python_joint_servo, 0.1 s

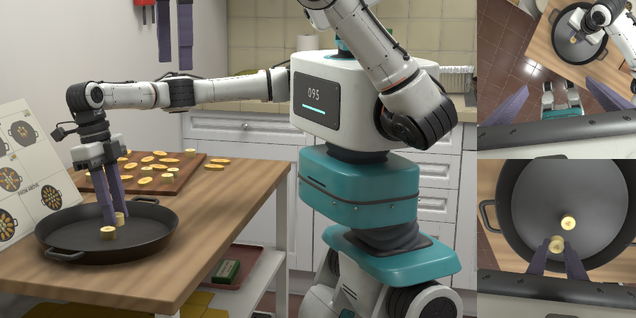R joints 85 21 -76 60 93 -99 86, 551 -123 69, -16 16 -97, -71 -70 0, 32. L joints 147 -14 -135 38 -15 109 -140, 440 -19 405, 0 0 -100, 0 -100 0, 128. Torso joints 342. Base. Camera 804 1228 556, -36 -90 -26, -93 37 -1
right.servo_j([1.478, 0.364, -1.328, 1.052, 1.623, -1.730, 1.495])
right.gripper.move(0.032)
left.servo_j([2.572, -0.236, -2.364, 0.667, -0.254, 1.896, -2.448])
left.gripper.move(0.128)
torso.move(0.342)
base.move(0.000, 0.000, 0.000)

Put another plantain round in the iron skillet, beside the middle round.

right.servo_j([1.451, 0.364, -1.333, 1.051, 1.607, -1.706, 1.486])
right.gripper.move(0.028)
left.servo_j([2.570, -0.237, -2.365, 0.663, -0.254, 1.898, -2.449])
